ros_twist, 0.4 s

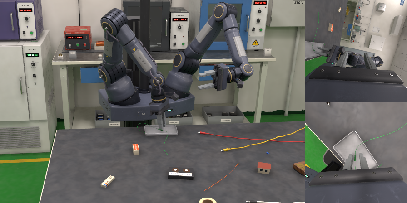R 346 -46 33, 11 10 -99, 68 -74 0, 20. L 432 96 263, 5 -100 -8, 12 -7 99, 50. Base. Camera 1890 -707 829, -86 34 -37, 36 93 2

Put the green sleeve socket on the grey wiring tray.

right_twist: {linear: {x: -0.008, y: -0.008, z: 0.157}, angular: {x: 0.00, y: 0.00, z: 0.00}}
right_gripper: {position: 0.060}
left_twist: {linear: {x: 0.000, y: 0.000, z: 0.000}, angular: {x: 0.00, y: 0.00, z: 0.00}}
left_gripper: {position: 0.050}
cmd_vel: {linear: {x: 0.000, y: 0.000}, angular: {z: 0.000}}
